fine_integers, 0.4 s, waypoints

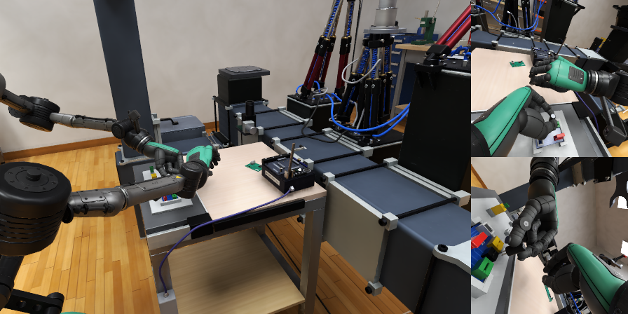R 632 98 814, 53 51 -68, -3 81 58, 3, tips 15 38 124, 21 56 125, 4 56 125, -12 56 122, -28 59 110. L 528 72 810, 1 -76 -65, -99 -9 9, 1, tips 15 -35 124, 16 -57 125, 7 -45 63, -10 -42 56, -22 -42 51. Base. Camera 467 -696 1221, 27 87 -42, 95 -31 -3
63217,9759,81410,1857,24671,8017,288,1508,3776,12445,2079,5552,12544,431,5576,12537,-1226,5635,12169,-2771,5861,10958,52812,7153,81032,17991,-15799,7409,134,1529,-3473,12399,1647,-5715,12490,672,-4499,6252,-1038,-4193,5621,-2193,-4176,5101,0,0,0

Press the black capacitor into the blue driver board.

63158,9850,81352,1856,24669,8020,280,1531,3685,12443,2076,5644,12555,424,5542,12542,-1228,5686,12168,-2766,5856,10959,52604,7261,80758,17936,-15908,7494,1,1619,-4472,12057,1733,-4864,12225,671,-4499,6239,-1059,-4214,5610,-2151,-4177,5083,-3,-1,0
